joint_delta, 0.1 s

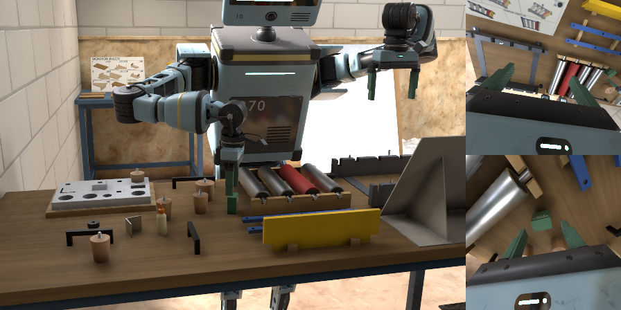R joints 96 44 -85 111 79 -90 -1, 446 -191 927, 0 -1 -100, 93 -38 0, 68. L joints 131 42 -90 90 107 -105 50, 500 244 1185, 0 1 -100, 0 -100 -1, 110. Torso joints 464. Base. Camera 1656 -442 1363, -94 20 -27, 20 98 1

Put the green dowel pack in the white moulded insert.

R494496497498494504502500 B500500500
